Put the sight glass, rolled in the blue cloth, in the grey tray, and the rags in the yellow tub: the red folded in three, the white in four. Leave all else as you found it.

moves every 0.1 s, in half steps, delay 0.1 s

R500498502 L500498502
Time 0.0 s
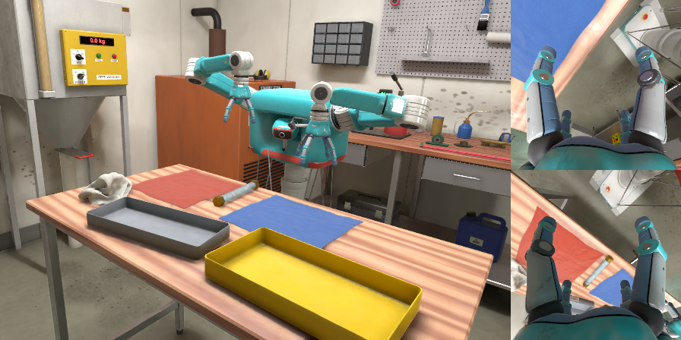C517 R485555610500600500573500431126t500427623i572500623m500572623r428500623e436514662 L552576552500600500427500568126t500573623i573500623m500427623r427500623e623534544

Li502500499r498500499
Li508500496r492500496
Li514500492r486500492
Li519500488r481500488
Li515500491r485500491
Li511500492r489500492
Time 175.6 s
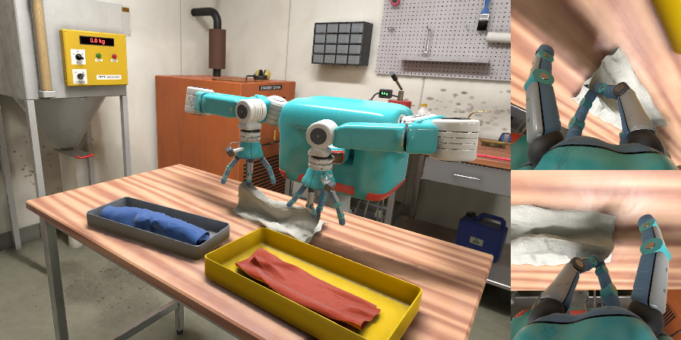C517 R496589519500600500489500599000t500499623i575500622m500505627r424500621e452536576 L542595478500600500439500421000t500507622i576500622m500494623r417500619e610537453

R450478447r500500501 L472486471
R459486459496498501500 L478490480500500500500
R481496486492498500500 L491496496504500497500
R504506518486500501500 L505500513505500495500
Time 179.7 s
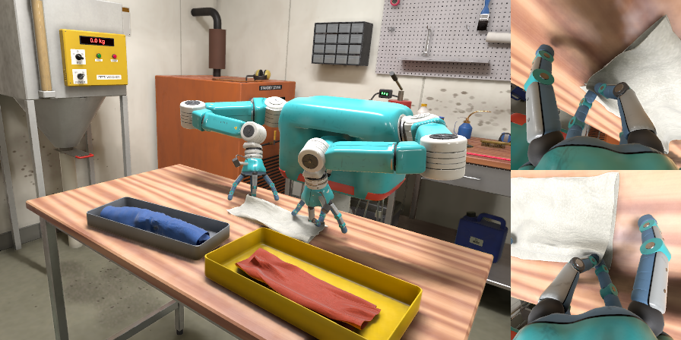C517 R502608534504592461490539592000t500498623i575500622m500505627r425500622e442551598 L548606491518596523442529424000t500507622i576500622m500494623r417500619e606547453

R506498511t500513488i505500498m500471480r495500498 L508500511t500488491i506500497m500522482r496500497
R503498505t500492499i514500492m500493492r486500492 L505500505t500506499i512500494m500498496r493500495
Rt500478500i516500490m500519496r484500491 L502498502t500519501i516500491m500481500r488500491
Rt500475502i514500491m500525498r486500491 Lt500522502i512500492m500477501
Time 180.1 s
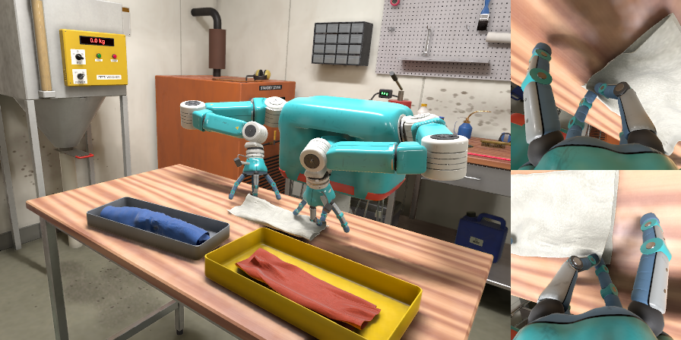C517 R503608536504592461490539591000t500496622i580500620m500504626r420500620e442551599 L550607493518596523441529424000t500507621i581500620m500494622r416500618e607547453

Rt500478500i510500492m500528497r490500492
Rt500491500m500515499 Lt500507501m500490501
Rt500498500 Li503500497r497500497
Ri503500497m500501501r498500498 Lt500499500i503500497r498500498
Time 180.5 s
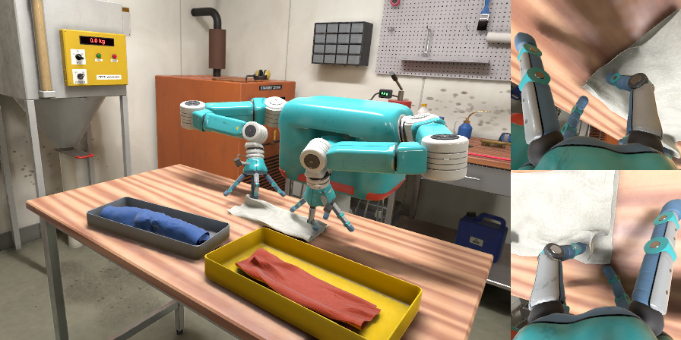C517 R503608536504592461490539592040t500472623i595500610m500525623r406500611e442551599 L550607493518596523442529424041t500528623i591500613m500474623r406500610e607547453

Rt500501500i503500497r498500498 Lt500499500i503500497
Rm500499501r498500498 Li502500498r497500498
Rm500499500r498500498
Rr496500496 Lr498500498
Li504500497
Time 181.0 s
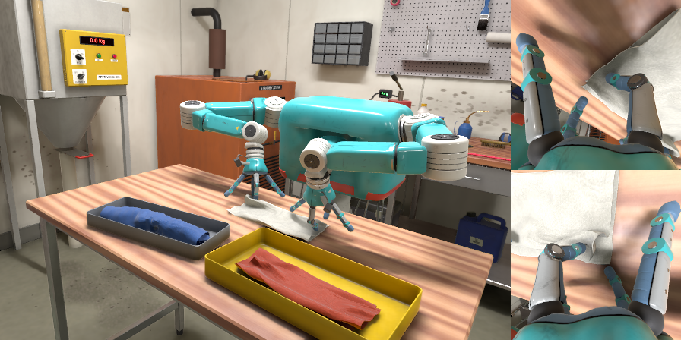C517 R503608536504592461490539592043t500472623i593500612m500528623r408500612e442551599 L550607492518596523442529424042t500528623i590500614m500472623r404500609e607547453

R501492504e497512507 L502494502
R502488508e498526511 L503488504
R502486508e504540507 L503486505i503500497
R516486499499492504500e517602492 L503486504i503500497
